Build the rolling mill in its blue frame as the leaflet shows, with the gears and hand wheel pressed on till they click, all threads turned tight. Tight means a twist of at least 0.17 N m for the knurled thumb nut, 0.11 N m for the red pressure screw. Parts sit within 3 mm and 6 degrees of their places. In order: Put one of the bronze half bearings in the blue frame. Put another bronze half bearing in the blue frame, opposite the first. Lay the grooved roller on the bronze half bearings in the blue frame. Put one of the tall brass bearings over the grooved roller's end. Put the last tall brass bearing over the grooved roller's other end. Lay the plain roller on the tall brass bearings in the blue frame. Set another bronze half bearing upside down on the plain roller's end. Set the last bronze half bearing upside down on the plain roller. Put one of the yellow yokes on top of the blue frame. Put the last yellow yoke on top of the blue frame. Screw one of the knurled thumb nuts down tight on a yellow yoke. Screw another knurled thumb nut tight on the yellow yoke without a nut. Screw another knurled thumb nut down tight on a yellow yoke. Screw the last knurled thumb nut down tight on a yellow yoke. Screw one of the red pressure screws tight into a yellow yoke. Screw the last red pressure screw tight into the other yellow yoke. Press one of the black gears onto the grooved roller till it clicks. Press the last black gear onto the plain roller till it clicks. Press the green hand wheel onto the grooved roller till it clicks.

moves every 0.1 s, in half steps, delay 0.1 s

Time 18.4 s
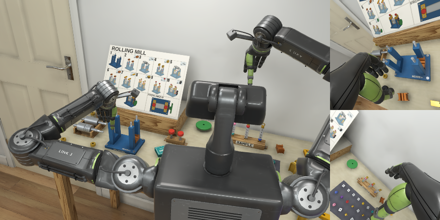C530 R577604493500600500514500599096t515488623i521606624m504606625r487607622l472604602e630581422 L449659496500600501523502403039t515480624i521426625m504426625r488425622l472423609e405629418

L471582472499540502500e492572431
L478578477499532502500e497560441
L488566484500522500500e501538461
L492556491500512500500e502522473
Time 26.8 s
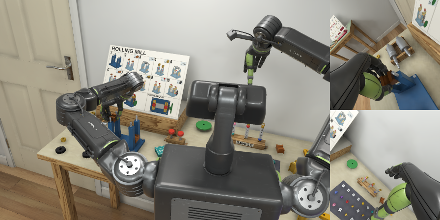C530 R577604493500600500514500599096t515488623i521606624m504606625r487607622l472604602e630580422 L447667523497600500595503468021t515470624i521434625m504433625r488439622l472436609e427618453

L503526497509500497500
L502530494519502493500
L502528492528502490500m500508497r500506498e467516469
L502524492533500489500
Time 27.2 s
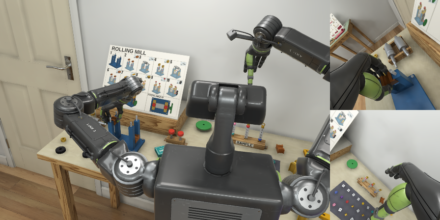C530 R577604493500600500514500599096t515488623i521606624m504606625r487607622l472604602e630580422 L447672523499600506594503467021t515470624i521434625m504433624r487436623l472436609e424621451

L505522491533500487500
L505524491533502487500
L502526492533502487500
L502526492533500487500
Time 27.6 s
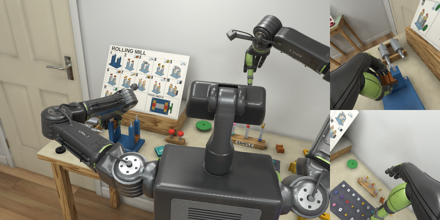C530 R577604493500600500514500599096t515488623i521606624m504606625r487607622l472604602e630581422 L447677523507595530594503467021t515470624i521434625m504434624r487437622l472436609e417626443

L505528491531500488500
L505530491529500488500
L504532493526500489500
L506530495516500494500
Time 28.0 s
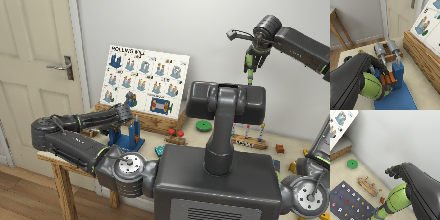C530 R577604493500600500514500599096t515488623i521606624m504606625r487607622l472604602e630581422 L447682523515585551594503467021t515470624i521434625m504434624r487437622l472436609e412631435

L507524496
L507518498
L507514498
hold
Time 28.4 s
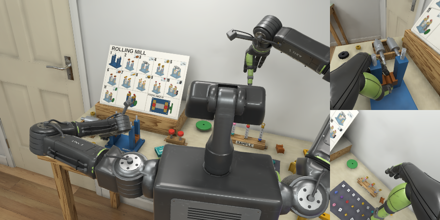C530 R577604493500600500514500599096t515488623i521606624m504606625r487607622l472604602e630581422 L447688523517580557595503468021t515470624i521435625m504434624r487437622l472436609e411633434

hold
Li499507498r501506498
hold
Lt501485496i500505499m500507498r501505498l500501500
Lt500495499i500502500m500502500r500502499l500501500
Lt500501500i500499500m500499500r500499500l500499500
Lt500503500i500497500m500497500r500497500l500496500
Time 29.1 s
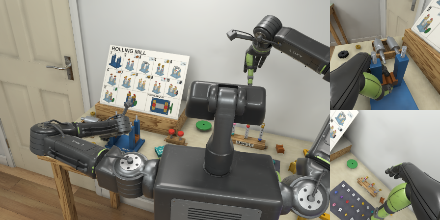C530 R577604493500600500514500599096t515488623i521606624m504606625r487607622l472604602e630581422 L447688523517580557595504468020t516470624i521438624m504433625r487436622l472437609e411634434

Lt500505500i500495500m500496499r500496500l500493500
L504500499t500509500i500490501m500494500r500491499l500489500
Lt500507500i500488502m501494500r500490499l500491500
Li500487502m500497500r500495500
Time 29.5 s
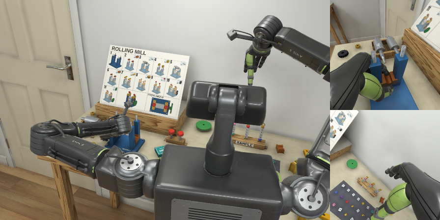C530 R578604493500600500514500599096t515488623i521606624m504606625r487607622l472604602e630581422 L448688522517580557594503467030t515476624i521434624m504428625r487430622l472430610e411634434

L502498501i500495501m500501500l501498500
L504482501496500499500i500502500r500502500
L504466501494502500500
L503462503486502504500e506478508
